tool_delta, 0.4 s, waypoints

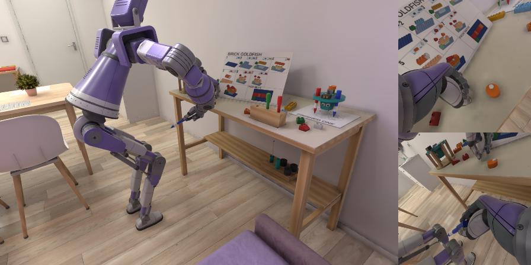R -98 440 1127, -81 56 19, 42 33 85, 11, tips 15 34 124, 23 60 125, 6 59 125, -10 43 56. L 65 380 1315, 0 100 1, -96 0 -30, 18, tips 15 -31 125, 24 -64 126, 6 -63 126, -10 -40 65. Base. Camera 1168, -2 43 90, 100 6 0

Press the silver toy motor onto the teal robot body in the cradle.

R500500500500500500489t502515495i499491497m500493497r500500500 L499501474500500500484t502480493i498510497m500510496r500500495 B500500500
